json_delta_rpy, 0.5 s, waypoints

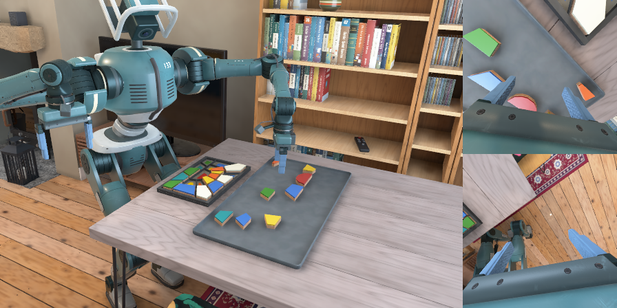R 260 -362 208, 0 0 -100, 0 -100 0, 110. L 489 268 62, -1 0 -100, -75 66 1, 95. Base. Camera 1280 -700 621, -67 63 -39, 67 74 2

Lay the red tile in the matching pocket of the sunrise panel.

{"right": {"position": {"x": 0.3, "y": -0.2, "z": 0.0}}, "left": {"position": {"x": 79.0, "y": 48.8, "z": -8.1}, "rotation": {"roll": 0.3, "pitch": -0.4, "yaw": -15.6}}, "base": {"forward": -0.2, "left": 0.2, "turn_left": 0.0}}
